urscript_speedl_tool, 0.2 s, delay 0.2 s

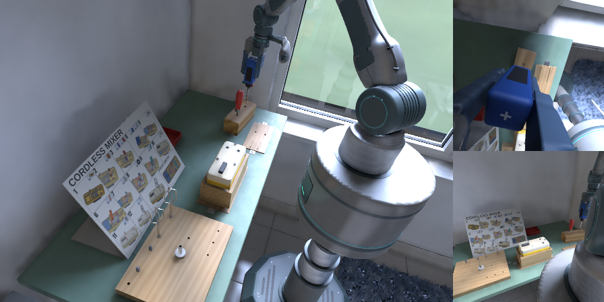R 190 642 1236, 0 100 -1, 89 0 -45, 41. Base. Camera 1661, 7 66 75, 99 -10 0

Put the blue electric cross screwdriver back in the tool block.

speedl(in_tool([0.001, 0.000, 0.024, 0.00, 0.00, 0.00]), a=5)
rq_move(166)
set_base([0.000, 0.000, 0.00])
